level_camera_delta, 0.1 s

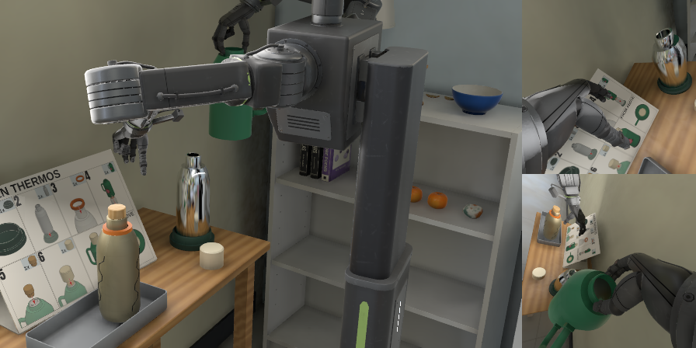R -61 325 1788, 0 100 -1, -93 0 -36, 45, tips 13 9 105, 20 67 105, 5 66 105, -9 36 47, -18 35 43. L -262 538 1483, 1 100 1, 51 0 -86, 76, tips 13 5 105, 20 -83 106, 5 -83 105, -8 -34 55, -18 -33 50. Base. Camera 828, 1 35 94, 100 -4 0

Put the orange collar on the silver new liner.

R500499500500500500485t504541486i498478495m499479492r500499500l500500500 L493496432499495500501t500500500i500499500m500500500r500500500l500500500 B500500500
